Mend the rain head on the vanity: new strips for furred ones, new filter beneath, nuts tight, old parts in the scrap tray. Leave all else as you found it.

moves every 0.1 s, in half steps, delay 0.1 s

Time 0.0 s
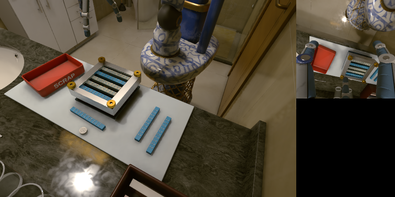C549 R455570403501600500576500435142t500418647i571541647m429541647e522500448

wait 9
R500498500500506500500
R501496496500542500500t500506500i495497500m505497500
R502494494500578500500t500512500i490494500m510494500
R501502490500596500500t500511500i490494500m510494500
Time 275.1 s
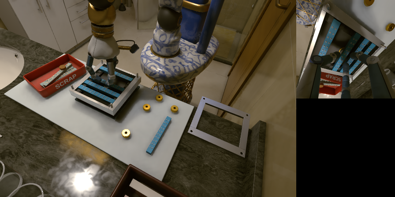C549 R466597359493599485455483412029t500476647i518512646m482512646e513503430

Ri501500500
Rm499500500
R501500502t500504500i498499500m502498500
R507500517505502497500t500504499i496498499m504497499
R515498532512502493500t500502500i499499500m502499500
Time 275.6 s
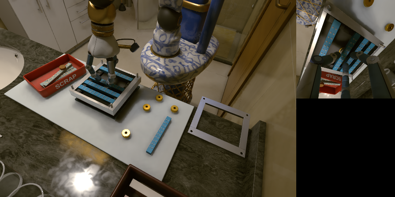C549 R466597360493599486455484412028t500478647i519511646m481511647e513503430

R521498540515502492500t500501500i500499500
R521498542517502493500
R518498537515502492500
R513498527512500493500
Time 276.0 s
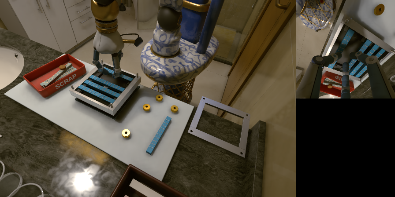C549 R471596368498600496453496412024t500480647i518510646m483510647e514502432

R508500515
R503500505
hold
hold
R500504500500502500500
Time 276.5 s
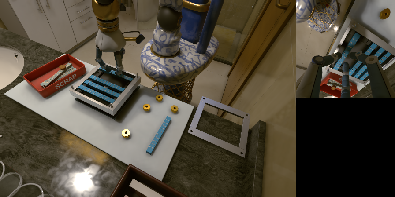C549 R472596371500600500453500412024t500480647i518510646m483510647e515502433

R500508500
R500514500
R500520500
R500522500
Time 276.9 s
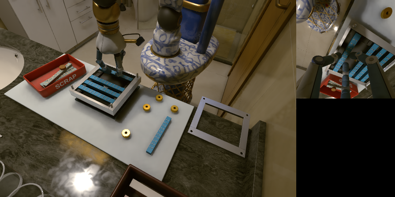C549 R472599371500600500452500412024t500480647i518510646m483510647e514502432

R500520500
R500514500t500499500
Rm499499500
Rt500497501
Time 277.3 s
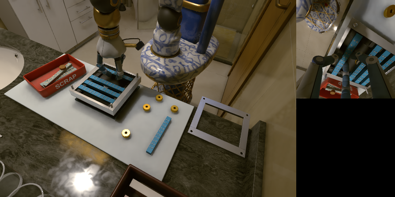C549 R472601371500600500452500412024t500482645i518511646m483511647e514503430

Ri500499501
Ri501500501m502497500
Ri501500500m504496500
hold
Rm505496499
Rm506495499
hold
Rm506494499
Rm507494498
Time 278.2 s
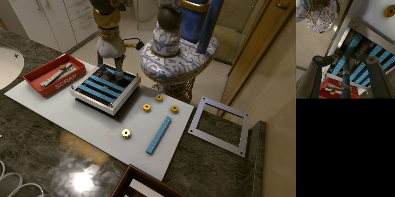C549 R472601371500600500452500412022t500482645i519511647m487510648e513503430

Rm507493498
Rt500498501m507493498
Rm508493498
Rt500500501i497498499m506493496
Rt500502500i494496498m508491494
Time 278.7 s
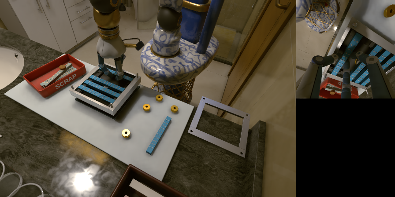C549 R472601371500600500452500412020t500481646i519511647m490509649e513503430

Rt500502499
hold
Ri498498499m507492495
hold
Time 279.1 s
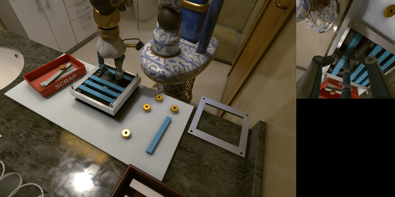C549 R472602371500600500452500412017t500482645i515510646m491509648e513503430

hold
R501500502
R501496502
R501488502i499497499m505491496
R501480502
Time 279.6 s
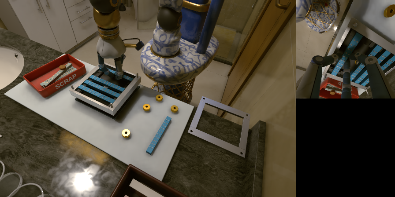C549 R472601371500600500452500412017t500481645i515510646m492509648e514503430

R501476502i497498498m506492496
R500478500t500502500
hold
R500496500i499500500
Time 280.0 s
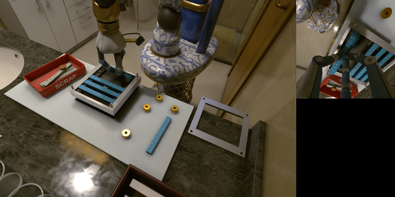C549 R472597371500600500452500412010t500482645i513507644m496503645e515502432

Rt500503499m503497498
hold
hold
hold
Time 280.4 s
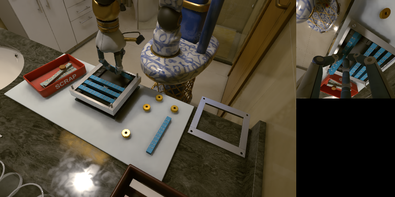C549 R472597371500600500452500412009t500483646i512507644m497504645e515502432

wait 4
R500498500
R499496498498500501500
R493496488488500507500
R488498478478500512500
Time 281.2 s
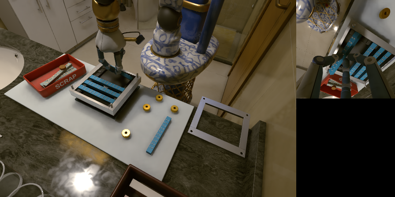C549 R472596371500600499452499412009t500483646i512507644m497504645e515502433

R487500475475500513500
R488500478478500512500
R494500486485500508500
hold
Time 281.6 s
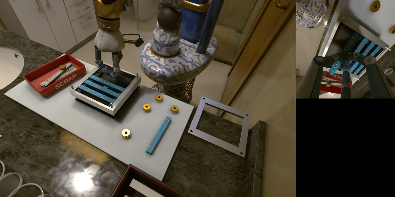C549 R469596365491598484453481414009t500483646i512507644m497504645e517501436

hold
hold
R499504504494496498500
R498506506487492494500
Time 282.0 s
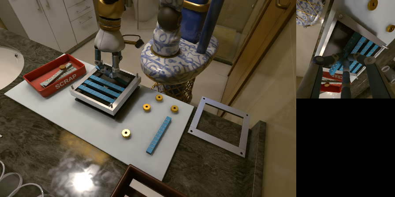C549 R469596365490598481453478414009t500483646i512507644m497504645e518501437

R498506506486490492500
R498508506486488492500
R498508506486490492500
R498506508488492492500
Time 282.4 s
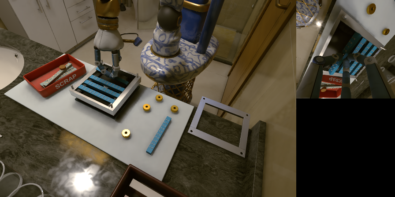C549 R469598365496596471458472414008t500483646i512507644m497504645e518501439

R499504504491494495500
hold
hold
hold
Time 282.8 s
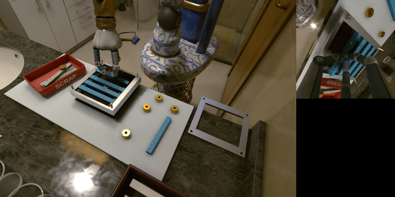C549 R469599366501594465461468414008t500483645i512507644m497504645e517501440

hold
R503500503501502498500
R507502504501504496500
R505508504
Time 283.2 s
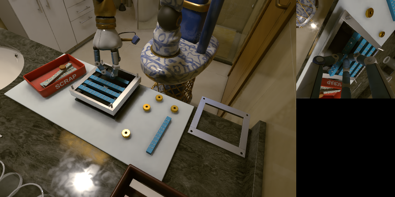C549 R469599366501594465460468414008t500483645i512507644m497504645e517501440

R504514501i499499500
R502520501
R503522503
R503518503
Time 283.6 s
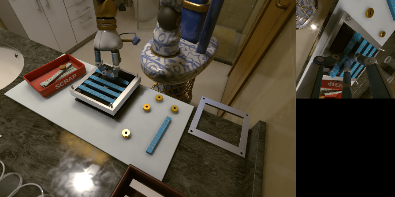C549 R469600366502594465459468415009t500486644i512510645m497508645e517501439

hold
hold
hold
R503502503
